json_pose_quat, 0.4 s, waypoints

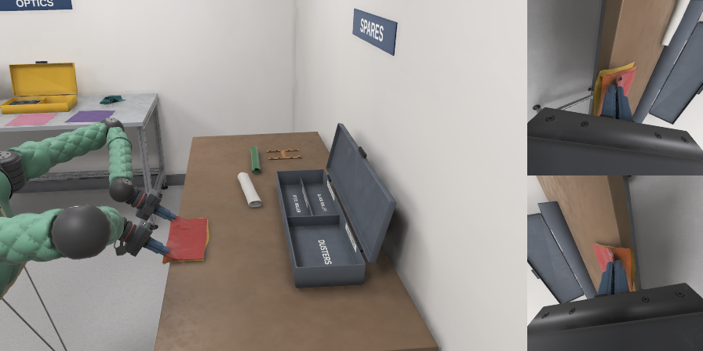R 648 35 831, 81 2 -59, -59 -2 -81, 2. L 642 257 832, 81 2 -59, 59 2 81, 2. Base. Camera 929 -1254 1686, 4 91 -42, 100 -5 -2
{"right": {"position": [0.648, 0.035, 0.831], "rotation": [0.323, -0.641, 0.620, -0.316], "gripper": 0.002}, "left": {"position": [0.642, 0.257, 0.832], "rotation": [0.317, 0.622, 0.639, 0.322], "gripper": 0.002}, "base": [0.000, 0.000, 0.000]}

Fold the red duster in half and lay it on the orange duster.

{"right": {"position": [0.643, 0.035, 0.828], "rotation": [0.325, -0.640, 0.619, -0.318], "gripper": 0.000}, "left": {"position": [0.638, 0.257, 0.829], "rotation": [0.325, 0.619, 0.635, 0.330], "gripper": 0.000}}
